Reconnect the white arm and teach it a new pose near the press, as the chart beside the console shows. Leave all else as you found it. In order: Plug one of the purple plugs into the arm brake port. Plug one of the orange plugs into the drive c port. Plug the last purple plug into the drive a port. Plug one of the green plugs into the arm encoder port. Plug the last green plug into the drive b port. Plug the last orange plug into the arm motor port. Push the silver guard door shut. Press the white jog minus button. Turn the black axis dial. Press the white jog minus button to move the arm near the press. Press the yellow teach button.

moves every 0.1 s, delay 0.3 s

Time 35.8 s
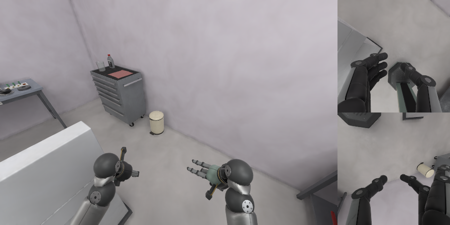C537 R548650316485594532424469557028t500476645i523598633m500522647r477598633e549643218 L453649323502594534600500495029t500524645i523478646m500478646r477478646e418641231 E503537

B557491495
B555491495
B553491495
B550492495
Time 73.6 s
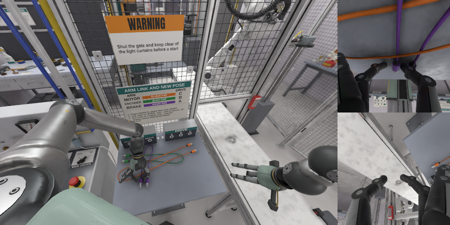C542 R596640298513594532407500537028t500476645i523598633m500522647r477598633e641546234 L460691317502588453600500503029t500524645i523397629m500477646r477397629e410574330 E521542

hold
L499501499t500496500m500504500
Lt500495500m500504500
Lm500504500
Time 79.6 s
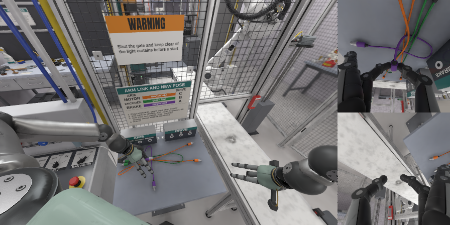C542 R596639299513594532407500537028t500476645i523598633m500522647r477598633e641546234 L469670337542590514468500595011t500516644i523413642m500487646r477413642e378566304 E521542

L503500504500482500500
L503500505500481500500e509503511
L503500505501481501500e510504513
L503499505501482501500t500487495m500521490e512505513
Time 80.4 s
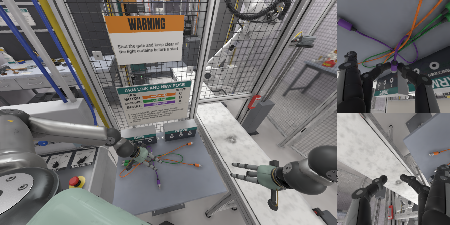C542 R596640299513594532407500537028t500476645i523598633m500522647r477598633e641546234 L471671343527590534422500563011t500516644i523413642m500487646r477413642e383569311 E521542

L504499505500481500500t500480491m500530483
L503500506500481500500t500477489m500533480
L502501505500481501500t500475487m500536476
L503500505500481501500t500476488m500535478
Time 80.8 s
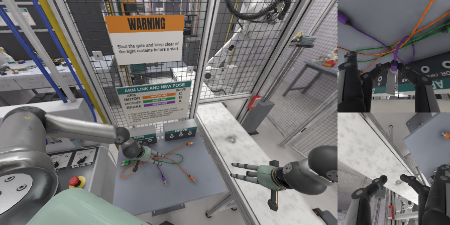C542 R596640298513594532407500537028t500476645i523598633m500522647r477598633e641546234 L472671345517590540408500538011t500516644i523413642m500488646r477413642e390572317 E521542

L504499505500481500500t500480491m500530483
L503500507500481500500t500478489m500533480e531504517
L501505512500482501500t500483493m500526486
L500509518500485501500t500487495i500501500m500520490r500501500
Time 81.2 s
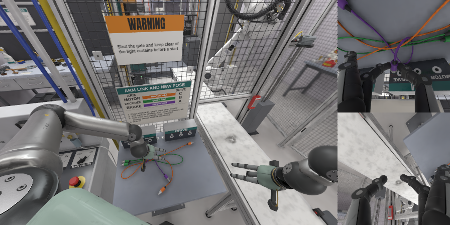C542 R596640298513594532407500537028t500476645i523598633m500522647r477598633e641546234 L473672348505590543401500510010t500516644i523413642m500488646r477413642e401575325 E521542

L497515523500490500500t500488495m500519491
L494517526500495500500t500488495i500501500m500518491r500501500
L494515524t500487494i500503502m500520490r500503502
L496510516t500484493i500504502m500525487r500504502
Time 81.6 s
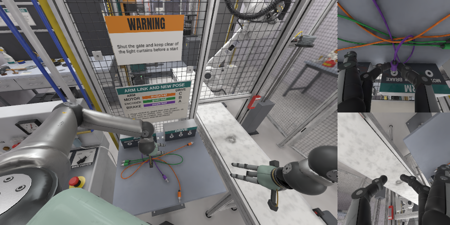C542 R596640298513594532407500537028t500476645i523598633m500522647r477598633e641546234 L474674353493590542401500485011t500516644i523414642m500488646r477414642e411578330 E521542

L497505508t500481491m500528484
Lt500482492i500502501m500527485r500501501
L500499499t500488495i500503501m500518491r500503501
Lr500501500
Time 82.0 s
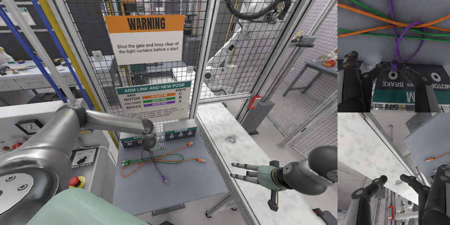C542 R596640298513594532407500537028t500476645i523598633m500522647r477598633e641546234 L472681363491591542402500480011t500516644i523417643m500488646r477417643e412580330 E521542

Lr500499499
Li500502501r500501500
hold
hold
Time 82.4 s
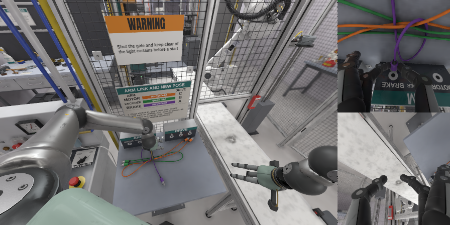C542 R596640298513594532407500537028t500476645i523598633m500522647r477598633e641546234 L472681364492590542402500480011t500516644i523421645m500487646r477420645e411580330 E521542

hold
hold
L499498501501500500500
L498498504502500501500
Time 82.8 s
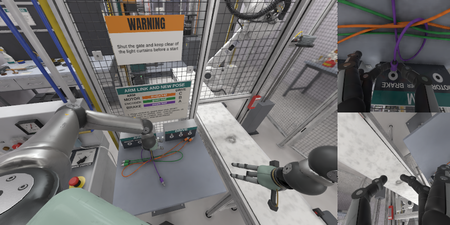C542 R596640298513594532407500537028t500476645i523598633m500522647r477598633e641546234 L472681364492590542402500480011t500516644i523423646m500487646r477421645e411580330 E521542

L498498504503501501500
L499498504503501500500
L498498504502500500500
L498499505
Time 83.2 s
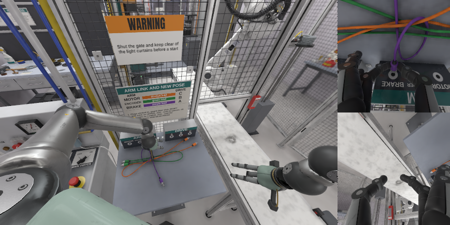C542 R596640298513594532407500537028t500476645i523598633m500522647r477598633e641546234 L471681365491590543402500480011t500516644i523423646m500487646r477421645e411580330 E521542

L499499505501501500500
L499499505
L498499504
Li500500499m500520491r500501500
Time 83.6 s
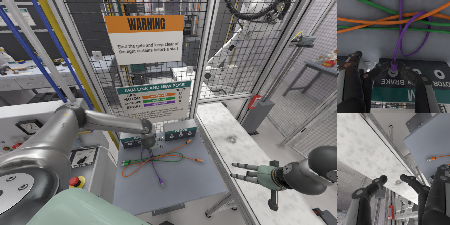C542 R596640298513594532407500537028t500476645i523598633m500522647r477598633e641546234 L471680367491589546402500481011t500516644i523423646m500487646r477421645e411579329 E521542

Lt500485494m500524488
Lt500482492m500528485
Lt500479490i500499500m500531482
Lt500476488m500535478
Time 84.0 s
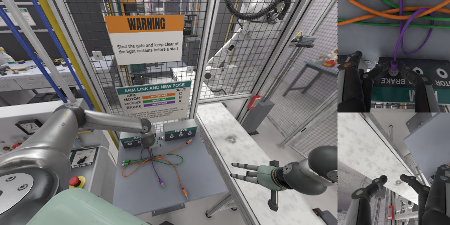C542 R596640298513594532407500537028t500476645i523598633m500522647r477598633e641546234 L471680369491588546402500482011t500516644i523423646m500487646r477422645e410579330 E521542

Lt500474486m500538475
hold
hold
hold
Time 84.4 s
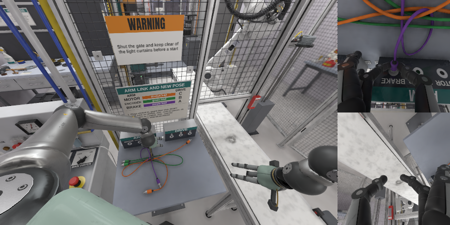C542 R596640298513594532407500537028t500476645i523598633m500522647r477598633e641546234 L471680369492588546402500482010t500516644i523422645m500488645r477423645e410579329 E521542

L499499502
L499499504
L498499506
L498499507501501500500
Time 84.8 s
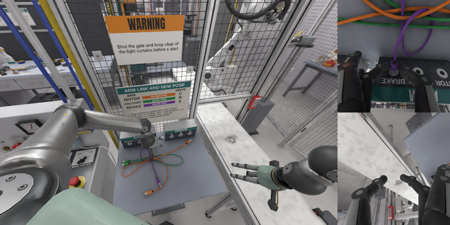C542 R596640298513594532407500537028t500476645i523598633m500522647r477598633e641546234 L471680369492588546402500482010t500515644i523422645m500488645r477423645e410579330 E521542

L498499507
L497499509500501500500
L497499511500501500500
L497498512501501500500
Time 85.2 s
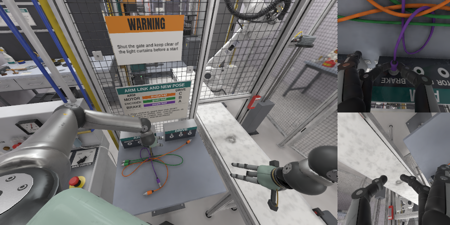C542 R596640299512594532407500537028t500476645i523598633m500522647r477598633e641546234 L470680371492588546401500483010t500515644i523422645m500488645r477423645e410579330 E521542

L497499512
hold
hold
hold
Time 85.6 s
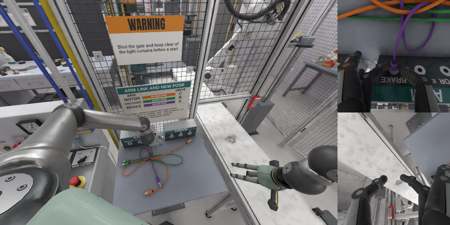C542 R596640299512594532407500537028t500476645i523598633m500522647r477598633e641546235 L470680373492589545401499485009t500515644i523422645m500488645r477423645e410579330 E521542

hold
hold
hold
hold
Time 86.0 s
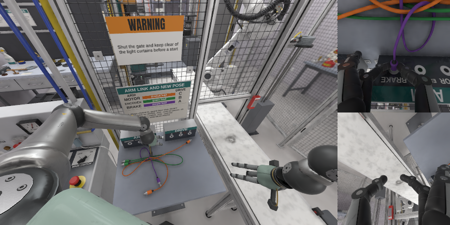C542 R596640299512594532407500537028t500476645i523598633m500522647r477598633e641546235 L470680373493589545401499485009t500515644i523422645m500488645r477423645e410579331 E521542

L498499506
L499499502
L500499498
L501500495
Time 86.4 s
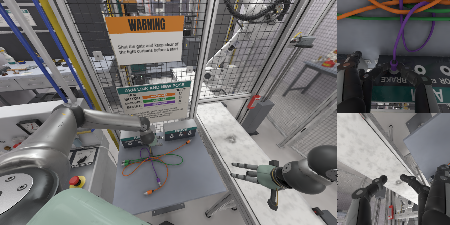C542 R596640299512594532407500537028t500476645i523598633m500522647r477598633e641546235 L470680373493589545401499485009t500515644i523422645m500488645r477423645e410579331 E521542

hold
hold
L500499496
hold
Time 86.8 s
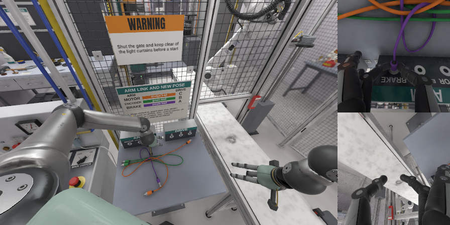C542 R596640299513594532407500537028t500476645i523598633m500522647r477598633e641546234 L470680371492588546401500485009t500515644i523422645m500488645r477423645e410579329 E521542

hold
hold
hold
hold
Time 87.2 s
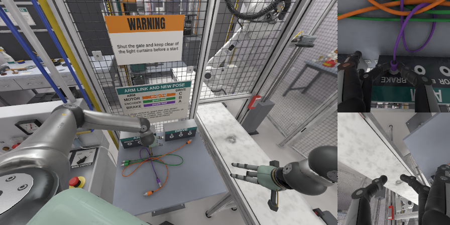C542 R596640298513594532407500537028t500476645i523598633m500522647r477598633e641546233 L470680371492588547401500484009t500515644i523422645m500488645r477423645e410579329 E521542

hold
hold
hold
hold
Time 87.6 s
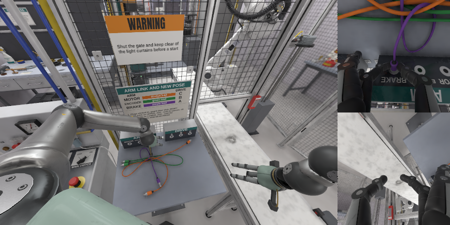C542 R596640298513594532407500537028t500476645i523598633m500522647r477598633e641546233 L470680371492588547401500484009t500515644i523422645m500488645r477423645e410579329 E521542

hold
hold
hold
hold
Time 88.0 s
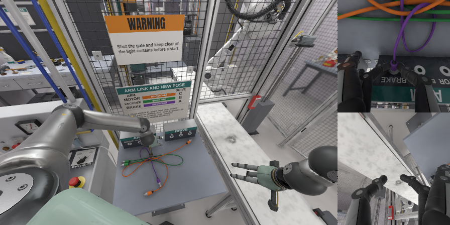C542 R596640298513594532407500537028t500476645i523598633m500522647r477598633e641546233 L470680371492588547401500484009t500515644i523422645m500488645r477423645e410579329 E521542

hold
hold
hold
hold
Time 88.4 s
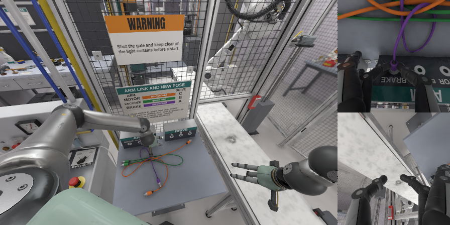C542 R596640298513594532407500537028t500476645i523598633m500522647r477598633e641546233 L470680371492588547401500484009t500515644i523422645m500488645r477423645e410579329 E521542

hold
hold
hold
hold
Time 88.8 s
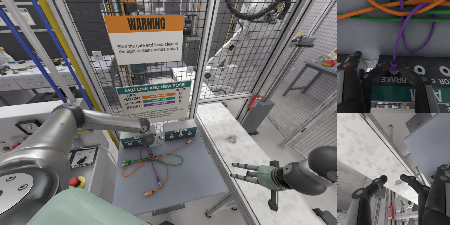C542 R596640298513594532407500537028t500476645i523598633m500522647r477598633e641546233 L470680371492588547401500484009t500515644i523422645m500488645r477423645e410579329 E521542

hold
hold
hold
hold
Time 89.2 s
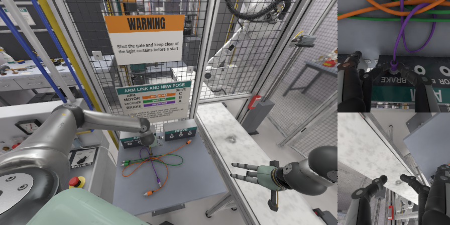C542 R596640298513594532407500537028t500476645i523598633m500522647r477598633e641546233 L470680371492588547401500484009t500515644i523422645m500488645r477423645e410579329 E521542

hold
hold
hold
hold
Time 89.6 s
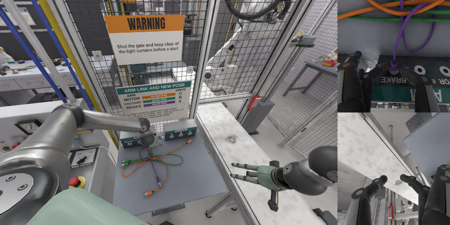C542 R596640298513594532407500537028t500476645i523598633m500522647r477598633e641546233 L470680371492588547401500484009t500515644i523422645m500488645r477423645e410579329 E521542

hold
hold
hold
hold
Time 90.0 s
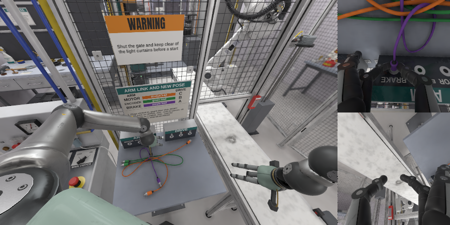C542 R596640298513594532407500537028t500476645i523598633m500522647r477598633e641546233 L470680371492588547401500484009t500515644i523422645m500488645r477423645e410579329 E521542

hold
hold
hold
hold
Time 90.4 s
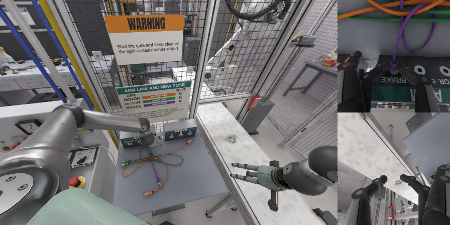C542 R596640298513594532407500537028t500476645i523598633m500522647r477598633e641546233 L470680371492588547401500484009t500515644i523422645m500488645r477423645e410579329 E521542

hold
hold
hold
hold
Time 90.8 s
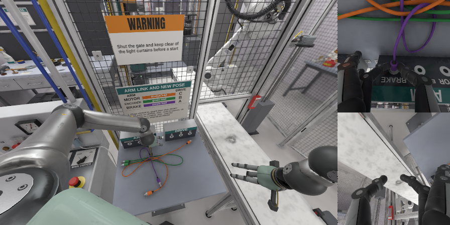C542 R596640298513594532407500537028t500476645i523598633m500522647r477598633e641546233 L470680371492588547401500484009t500515644i523422645m500488645r477423645e410579329 E521542

hold
hold
hold
hold
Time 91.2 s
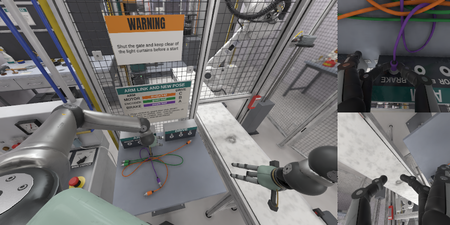C542 R596640298513594532407500537028t500476645i523598633m500522647r477598633e641546233 L470680371492588547401500484009t500515644i523422645m500488645r477423645e410579329 E521542

hold
hold
hold
L500499499500500500500
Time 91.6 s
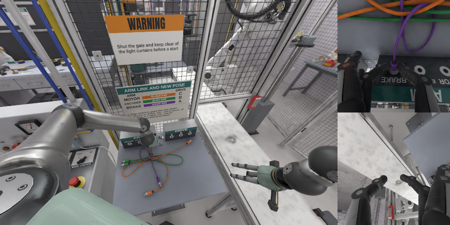C542 R596640298513594532407500537028t500476645i523598633m500522647r477598633e641546233 L470680371492588547401500484009t500515644i523422645m500488645r477423645e410579329 E521542

hold
hold
hold
Lt500480491m500530483
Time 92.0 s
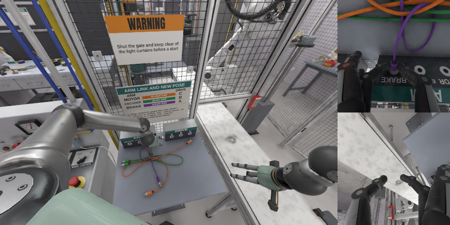C542 R596640298513594532407500537028t500476645i523598633m500522647r477598633e641546233 L470680371492588547401500484009t500515644i523422645m500488645r477423645e410579329 E521542

Lt500493498m500511496
Lt500501500m500500501
Lm500499500
Lt500500499
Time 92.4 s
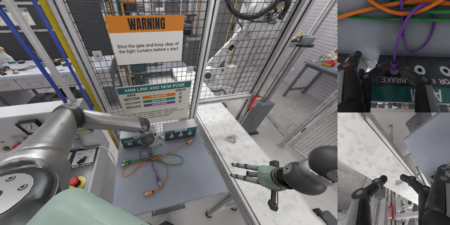C542 R596640298513594532407500537028t500476645i523598633m500522647r477598633e641546234 L470680371492588547401500484010t500515644i523422645m500488645r477423645e410579329 E521542

Lt500500499m500500499
Lt500502499i500498499m500497499r500498499
Lt500507500i500491495m500492500r500491495
Lt500508500i500486492m500492500r500486493
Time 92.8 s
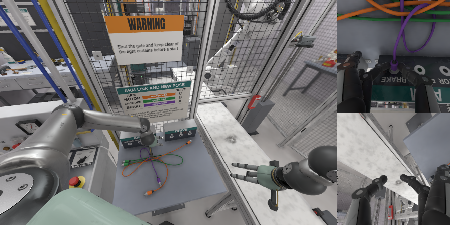C542 R596640298513594532407500537028t500476645i523598633m500522647r477598633e641546234 L470680371492588547401500484014t500517644i523422645m500486646r477423645e410579329 E521542

Lt500506501i500486492r500482489
L500498498t500502501i500487492m500498501r500486491
L500491496i500490492r500490492
L500483494i500492493r500493495
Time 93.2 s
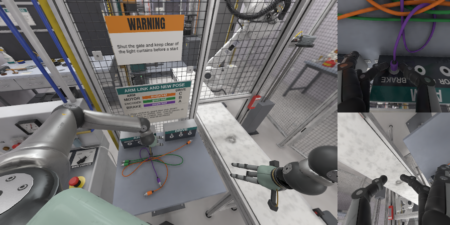C542 R596640298513594532407500537028t500476645i523598633m500522647r477598633e641546234 L470680371492588547401500484025t500522644i523415641m500480646r477415641e410579329 E521542

L502475489i500494495
L505469483
L514469481500504500500
L523476483500509500500
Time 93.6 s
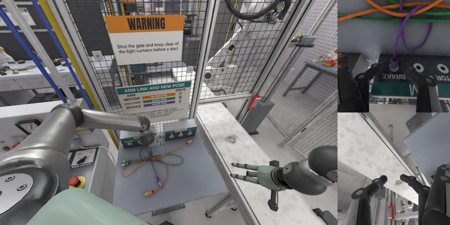C542 R596640298513594532407500537028t500476645i523598633m500522647r477598633e641546234 L470677370492588547401500485029t500524645i523402632m500477647r477400631e409578329 E521542

L532488492500514500500e517496508
L536500503500517500500r500500499
L537506510500518500500
L536507511499519500500r500499499
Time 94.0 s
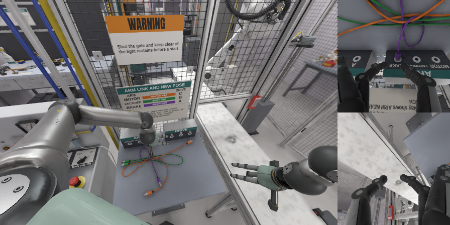C542 R596640298513594532407500537028t500476645i523598633m500522647r477598633e641546234 L476665363496588547400500491029t500524645i523397629m500478647r477398630e410574330 E521542

L536506510500519500500
L537506510500519499500
L537506509500519499500
L537506510500518499500e521499507
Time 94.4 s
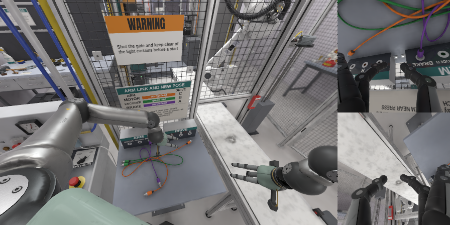C542 R596640298512594532407500537028t500476645i523598633m500522647r477598633e641546234 L492667366508588546402500518029t500524645i523397629m500478647r477398629e416575333 E521542

L537506510500518499500e523499507
L537506510500518500500
L537509510500519500500
L538512511500518499500
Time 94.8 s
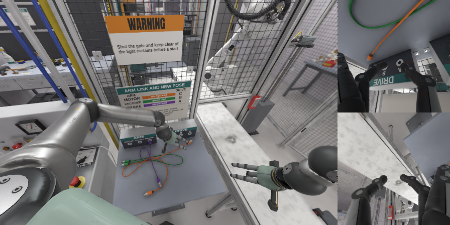C542 R596640298513594532407500537028t500476645i523598633m500522647r477598633e641546234 L509670370521588542410500544029t500524645i523397629m500478647r477397629e424576336 E521542

L535520510500512499500
L532526508500507499500
L523524505500504500500
L513516502
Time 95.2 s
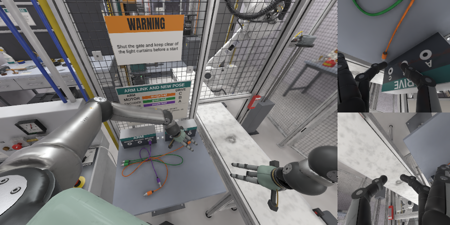C542 R596640298513594532407500537028t500476645i523598633m500522647r477598633e641546234 L526674375531588535426500567029t500524645i523397629m500478647r477397629e436578338 E521542

L505507500
L500502499
hold
hold
